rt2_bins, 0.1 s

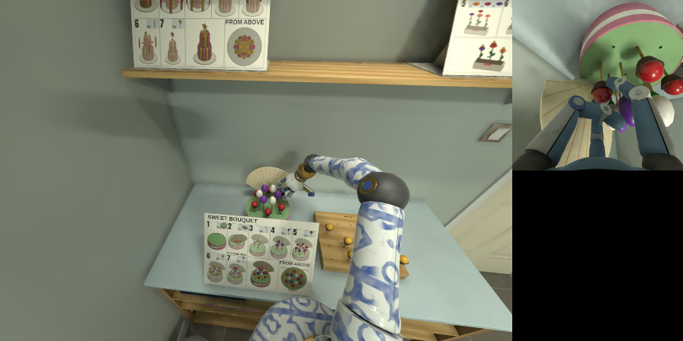R 669 102 959, 19 37 -91, -54 81 21, 36, tips 0 28 103, 21 11 151, -23 11 151. Base. Camera 25 161 1629, 76 10 -64, 12 -99 0

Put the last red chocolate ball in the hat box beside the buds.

0 127 128 126 128 128 128 217 128 128 128 128 128 128 128 128 128 128 128 128
